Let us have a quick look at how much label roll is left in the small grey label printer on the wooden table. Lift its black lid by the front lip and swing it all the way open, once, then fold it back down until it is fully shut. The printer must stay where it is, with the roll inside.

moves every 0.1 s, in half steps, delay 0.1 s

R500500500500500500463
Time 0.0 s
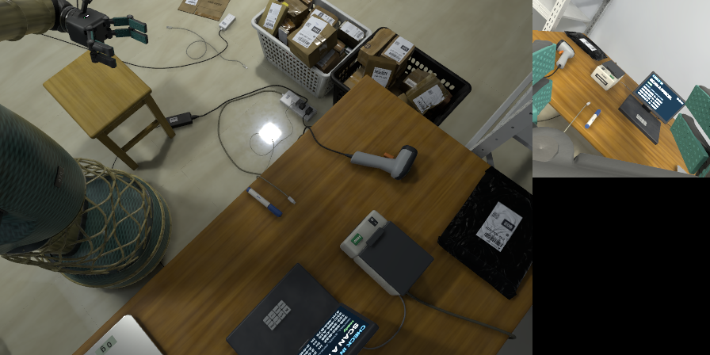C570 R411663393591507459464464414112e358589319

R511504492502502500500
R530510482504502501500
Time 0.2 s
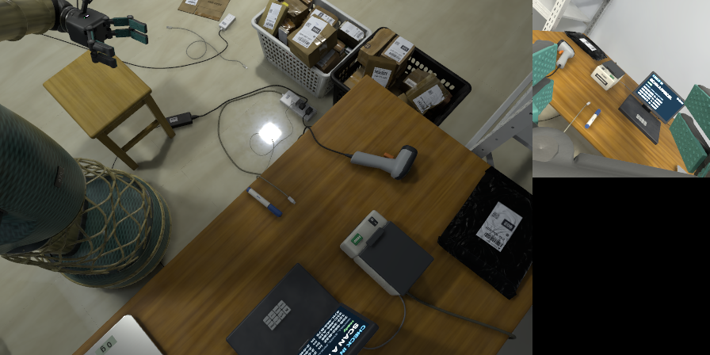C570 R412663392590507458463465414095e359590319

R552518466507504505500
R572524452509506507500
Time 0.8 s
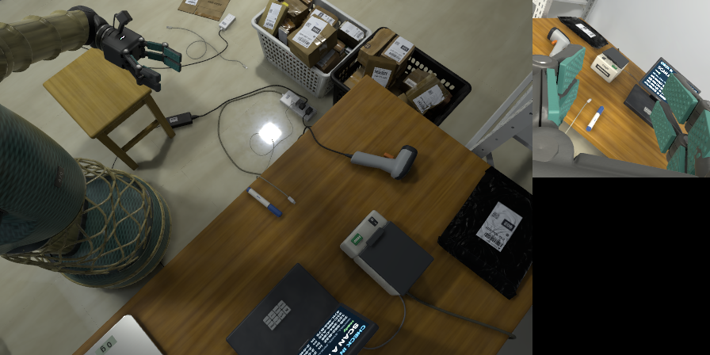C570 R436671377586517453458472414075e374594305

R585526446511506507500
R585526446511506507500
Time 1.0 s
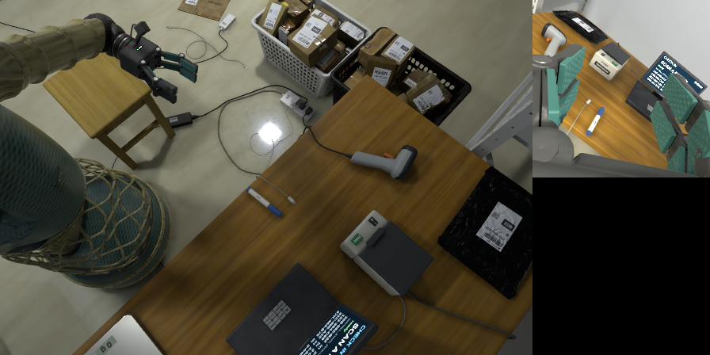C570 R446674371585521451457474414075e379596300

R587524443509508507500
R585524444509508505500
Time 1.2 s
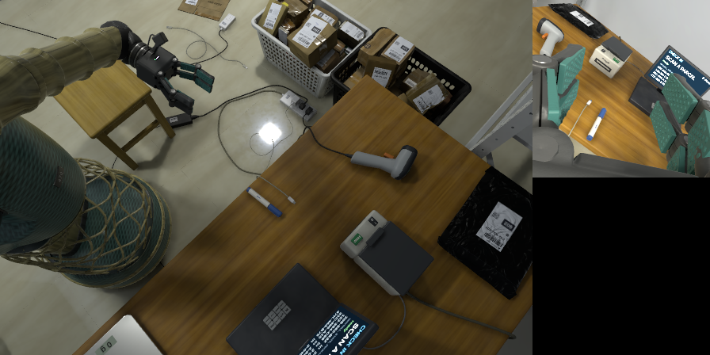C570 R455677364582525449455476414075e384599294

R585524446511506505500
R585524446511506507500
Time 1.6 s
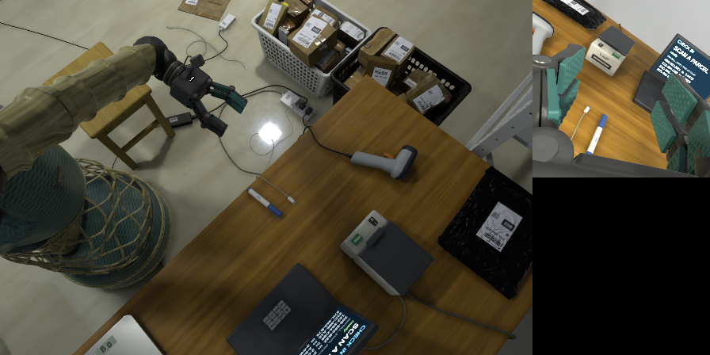C570 R475682352578533447451481415075e393605284

R583526446511506505500
R585524446509506505500
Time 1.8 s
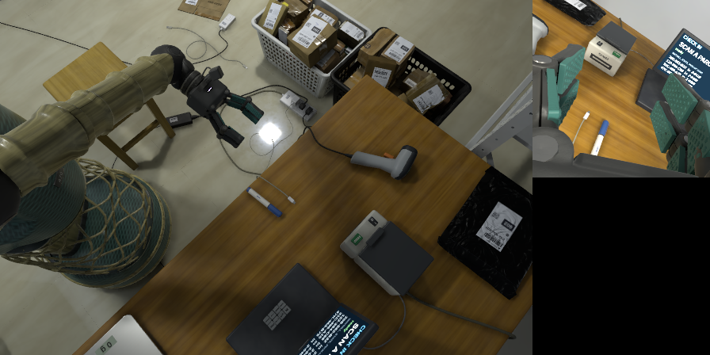C570 R484685346576537447449484416075e397609279

R587524445509508505500
R586526448511508505500
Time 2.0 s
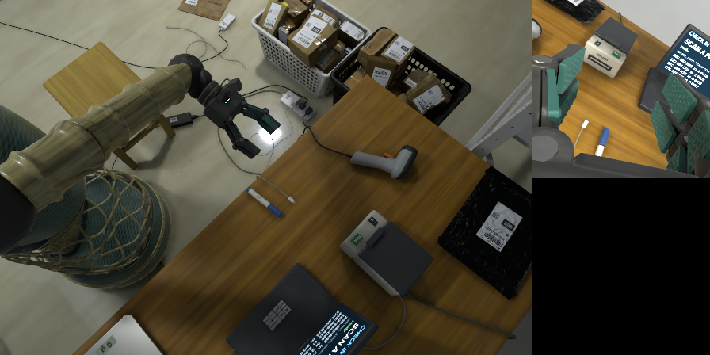C570 R494688339574540445446485417075e401613275

R586526448511506507500
R585526446511506507500
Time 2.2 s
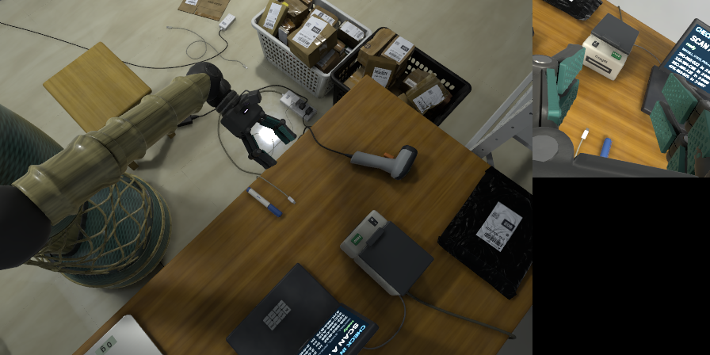C570 R503691333571544445444487418075e405617271

R585526446513508504500
R585528446513508504500
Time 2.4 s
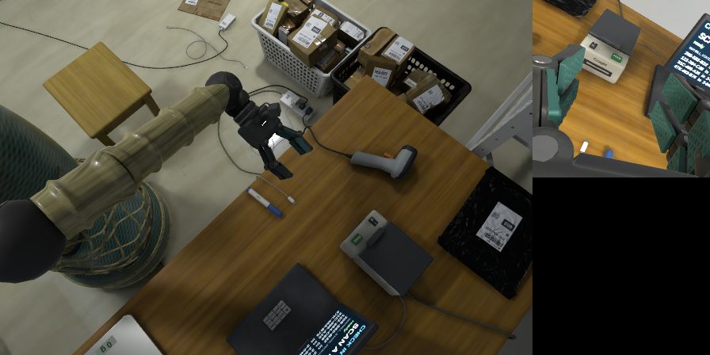C570 R513694327568548445442490419075e409622268

R585530446511506507500
R585530446511506507500
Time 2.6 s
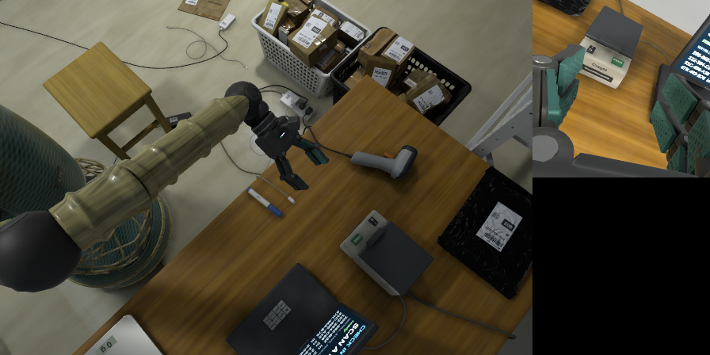C570 R522697321565552445440492421075e412627265

R584530448513508506500
R582532450513508504500
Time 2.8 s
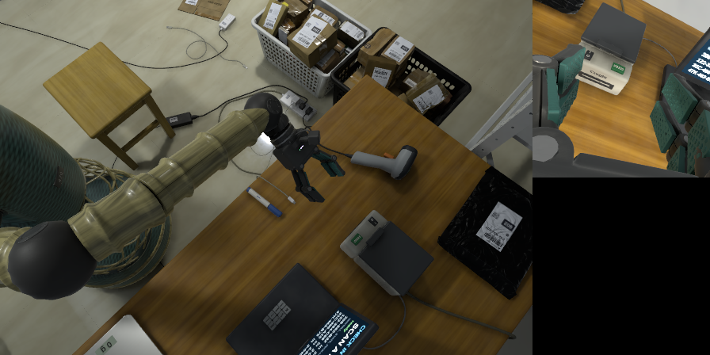C570 R532701314562557445437494423075e416633264

R582534450513508504500
R582536448513508506500
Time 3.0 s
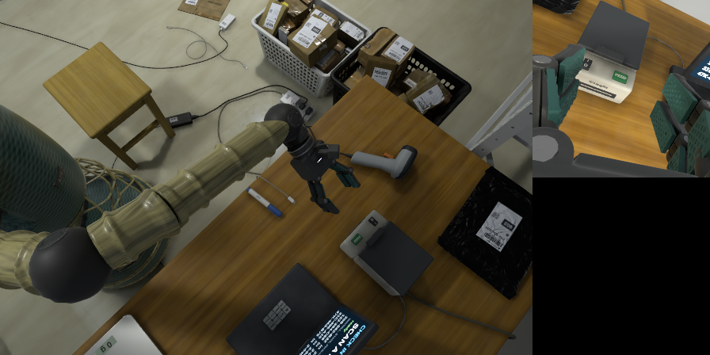C570 R541705308558561446435496424075e420640263

R574534451513508506500
R563532459513508506500
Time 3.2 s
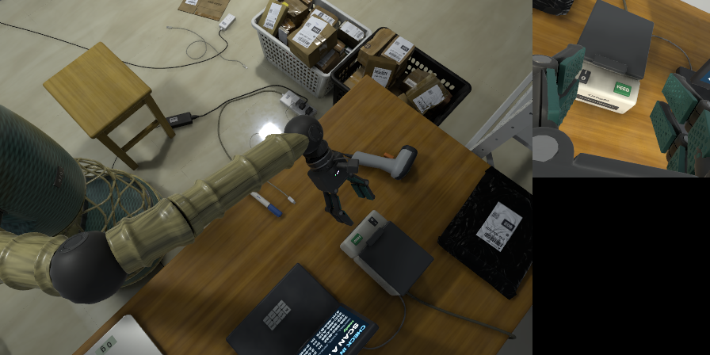C570 R549709302555565447432497427075e423646263

R548526471511506505500
R535520479508504503500
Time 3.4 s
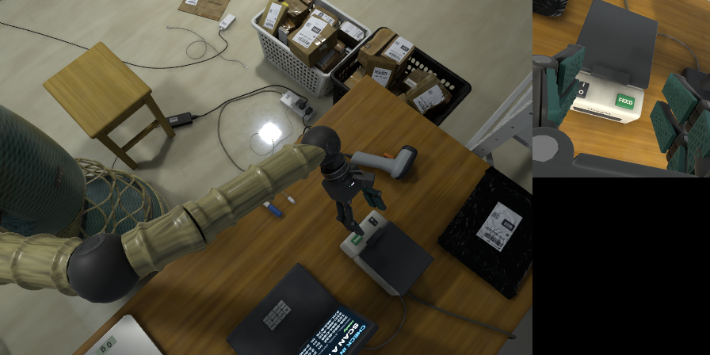C570 R555713298552568448430499429075e426652264

R521510489
hold
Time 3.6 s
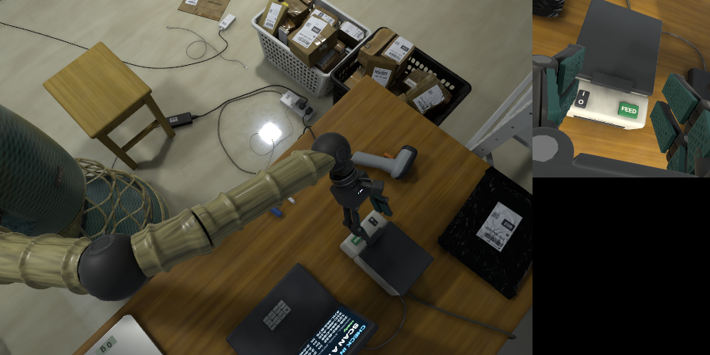C570 R557714297550570449429500429075e427654264

R498498502500500498500
hold
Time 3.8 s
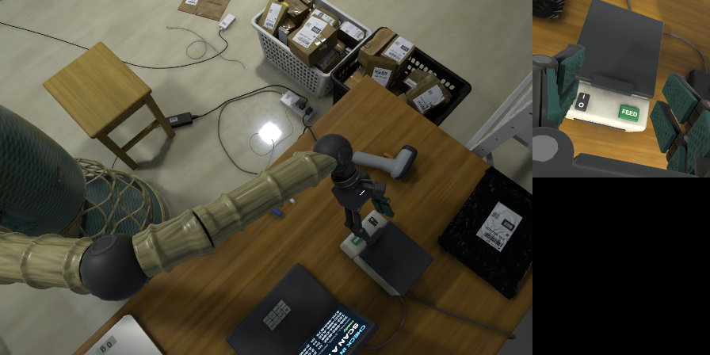C570 R557714297551570449429500429075e427655264

hold
R506510497
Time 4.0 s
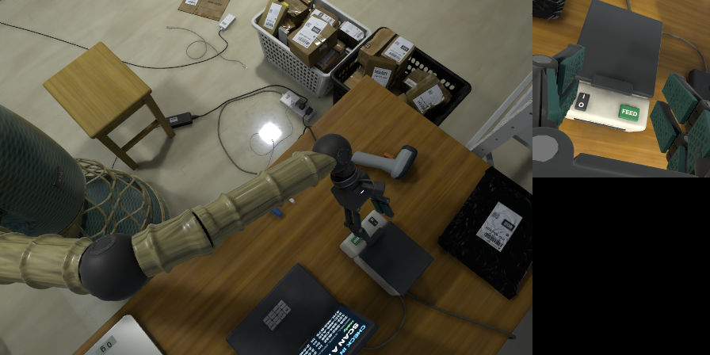C570 R557714297551570449429500429075e427655264

R513526492
R518542485
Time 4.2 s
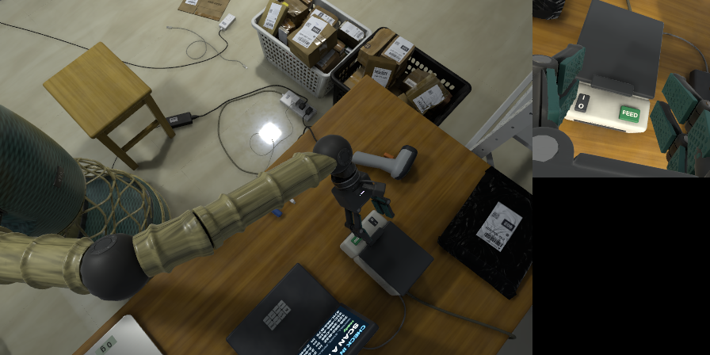C570 R559717296551570449429500429075e428657264

R520548483
R518542483
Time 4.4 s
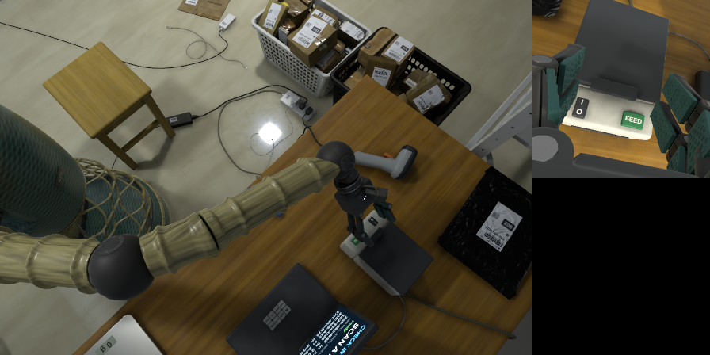C570 R561722294551570449429500429075e429660264

R516534488
R513524490
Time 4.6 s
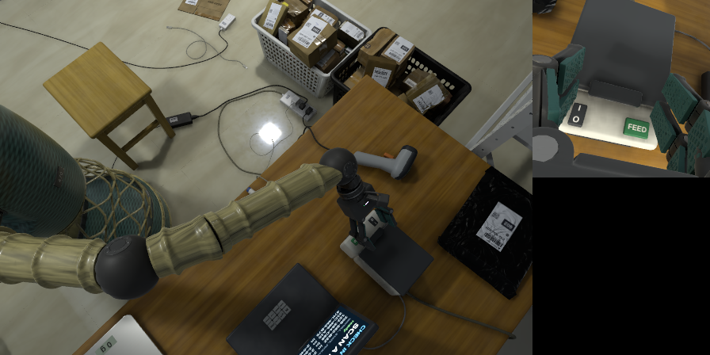C570 R563726292551570449429500429075e430663265

R507516493
R503508495
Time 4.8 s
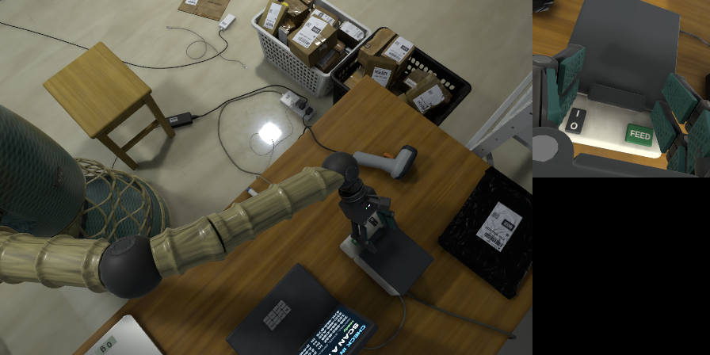C570 R564728291551570449429500429075e431665265

hold
hold
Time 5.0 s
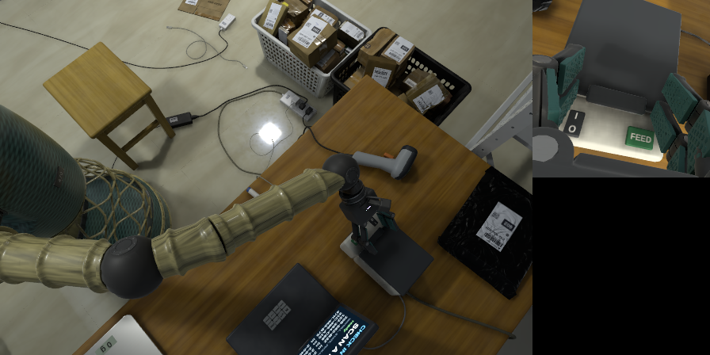C570 R564729291551570449429500429075e431665265

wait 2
R500498500500500500481
hold
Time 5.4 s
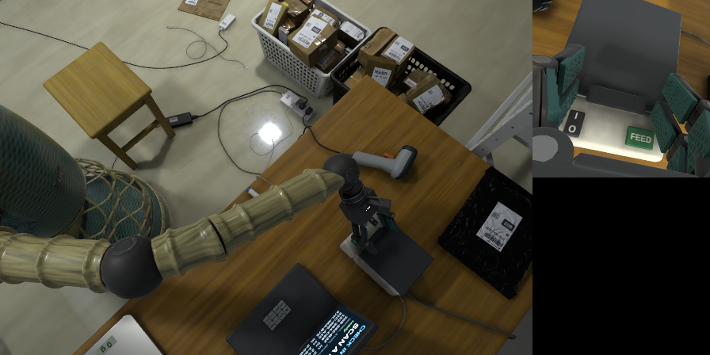C570 R564729291551570449429500429075e431665265

hold
hold
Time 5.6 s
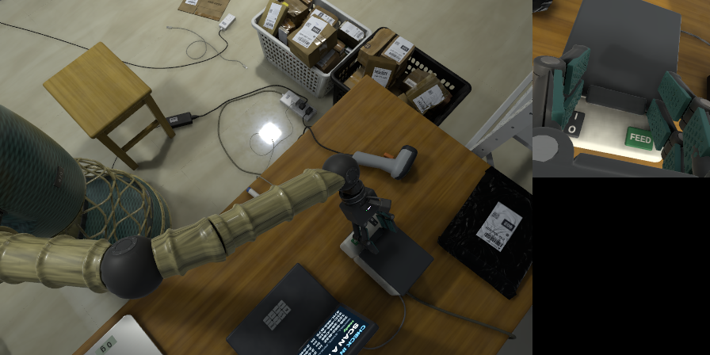C570 R564728291551570449429500429060e431665265

hold
R500492500500500500495
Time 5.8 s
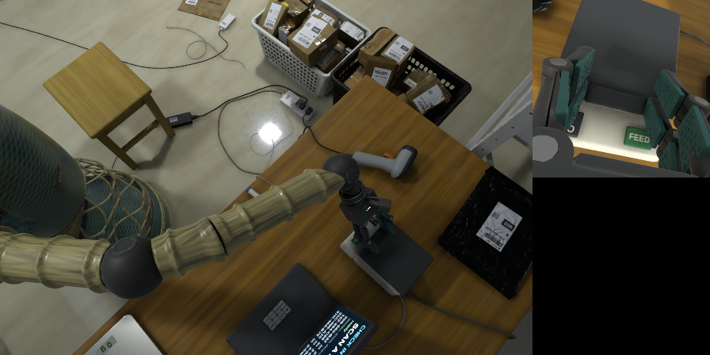C570 R564728291551570449429500429060e431665265

R502482500
R504466497
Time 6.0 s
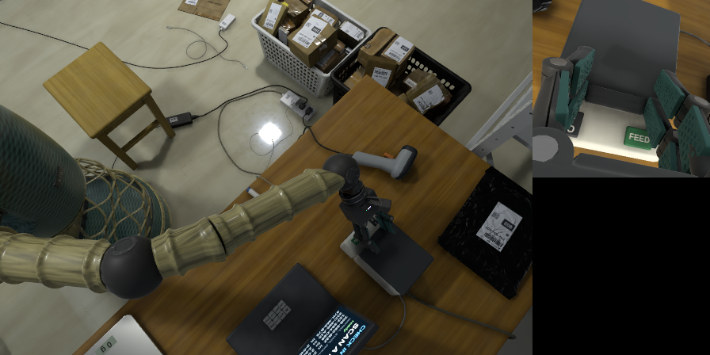C570 R564728291551570449429500429060e431665265

R507454495
R511448490
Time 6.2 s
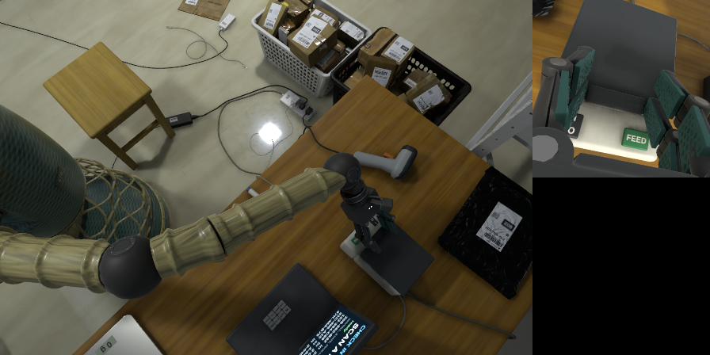C570 R565723290551570450429500429060e430663265

R516440486
R525432478
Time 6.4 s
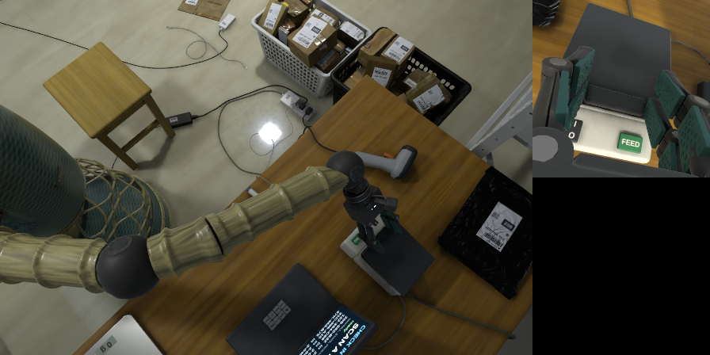C570 R566718289551570450429500429060e430662265

R532428471495500497500
R541430464486500486500
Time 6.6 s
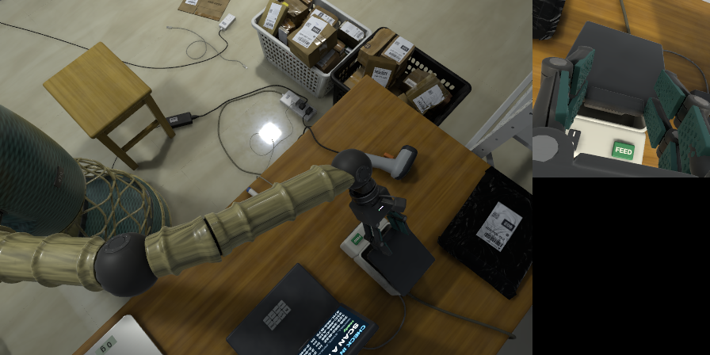C570 R569710286551570450429500429060e430661267

R548434457477500477500
R555446448474500473500
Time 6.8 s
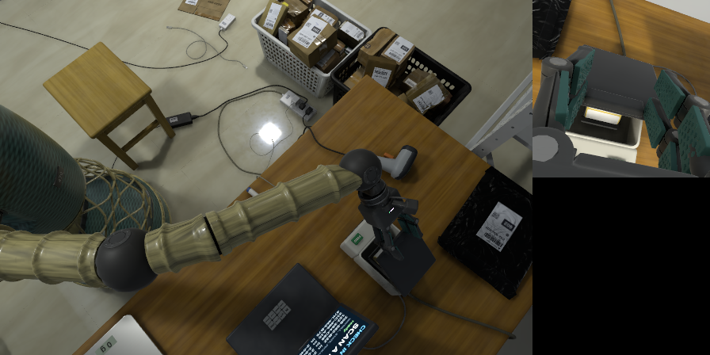C570 R573703281555563446430501429060e430661270

R559460445474500473500
R561476443474498473500
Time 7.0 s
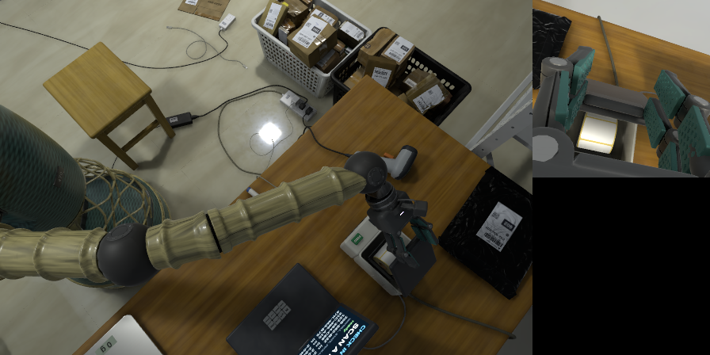C570 R579697275561553441430501429060e431664272

R561490443476494473500
R555502448480490474500
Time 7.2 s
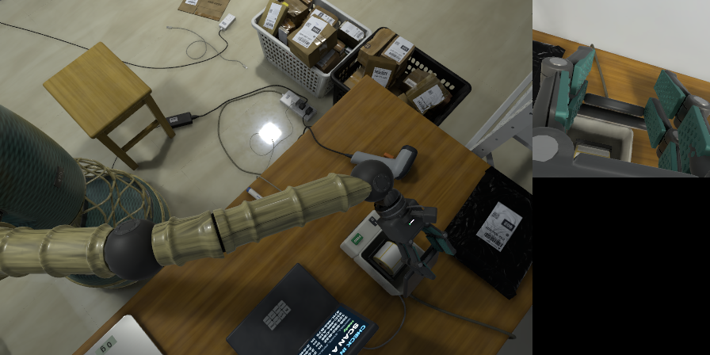C570 R586695269566541437430501428060e432668274

R548510453483490478500
R543514462483490482500
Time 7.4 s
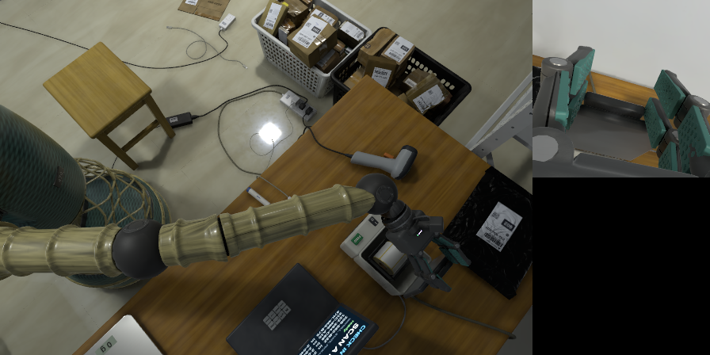C570 R591695263571531436433502426060e433673274

R536516467486490486500
R528516472493492491500
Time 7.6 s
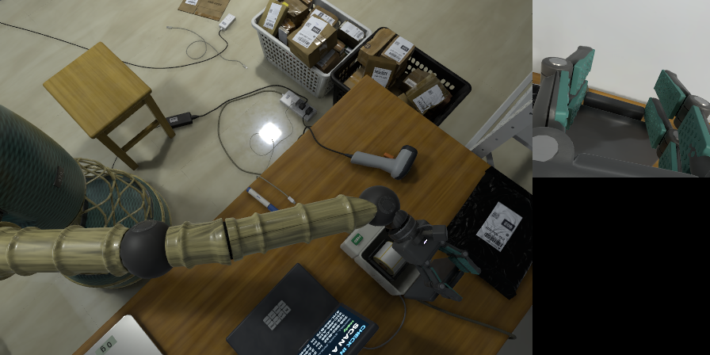C570 R595695259574522437435502424061e435679275

R521516479495494497500
R510514488
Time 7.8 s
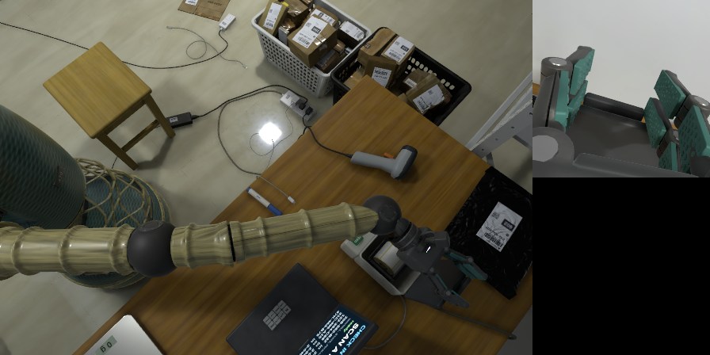C570 R598696257576519438436502423061e435683277

R505512495498498498500
hold
